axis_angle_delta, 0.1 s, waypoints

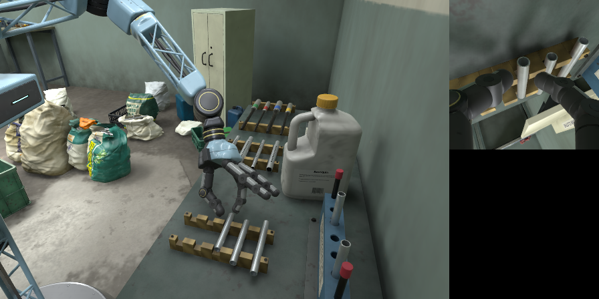R 667 90 878, 21 -62 -76, 86 -25 44, 24, tips 0 -25 176, 30 124 157, 0 22 178, -30 123 159. Camera 677 -473 1364, -3 87 -49, 100 3 0

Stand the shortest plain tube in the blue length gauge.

position: 0.7 -0.7 -1.9; rotation: 0.36 0.73 -0.58 0.5; gripper: 2.4; thumb: 0.0 0.1 0.0; index: 0.0 0.0 0.1; middle: 0.0 -0.1 0.0; ring: 0.0 0.2 -0.2
